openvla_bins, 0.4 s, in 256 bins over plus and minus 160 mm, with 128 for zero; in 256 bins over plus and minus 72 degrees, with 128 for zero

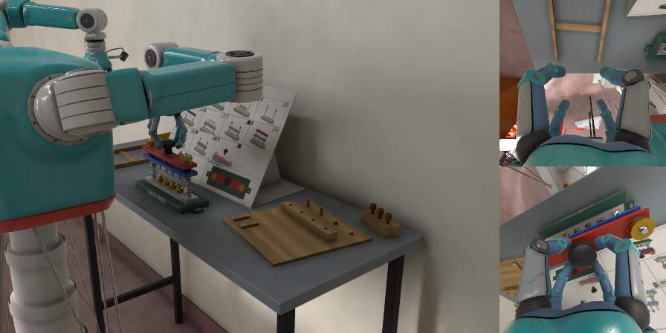R -207 -61 1303, 1 95 32, 52 -28 81, 49, tips 0 -31 123, 32 0 123, 0 31 123, -31 0 123. L -446 -214 1536, 1 95 32, 99 3 -12, 67, tips 0 40 123, 40 0 123, 0 -40 123, -41 0 123. Base. Camera 506, -1 -95 -32

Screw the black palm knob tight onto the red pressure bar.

128 128 128 128 52 102 100 128 128 128 128 128 128 128 128 128 128 128 128 128 128 128 128 128 128 135 128 128 128 128 128 128 128 128 128 128 128 128 128 128 128
